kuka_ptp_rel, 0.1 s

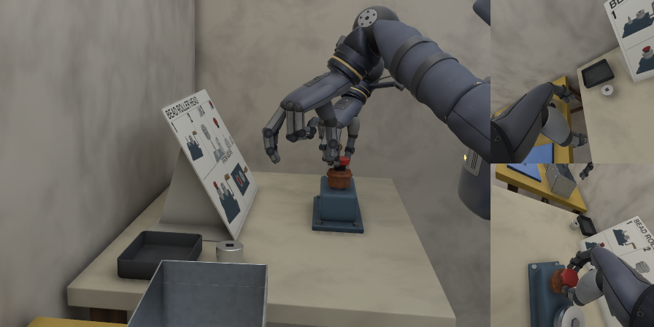R joints 126 38 -106 128 91 -50 45, 400 -21 944, 0 0 -100, 64 77 0, 33, tips 15 23 124, 24 71 125, 6 71 125, -10 42 56, -22 42 51. L joints 102 70 -67 118 77 -99 57, 479 330 1026, 0 0 -100, -97 -25 0, 75, tips 15 -2 124, 24 -91 126, 6 -92 125, -10 -40 66, -22 -39 60. Torso joints 538. Camera 465 1237 1215, 11 -97 -22, -99 -12 2

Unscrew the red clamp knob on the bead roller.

R: PTP_REL {A1 -6.15, A2 0.82, A3 5.58, A4 -2.79, A5 5.17, A6 -2.85, A7 -13.88}
R: GRIP(18.8)
L: GRIP(74.8)
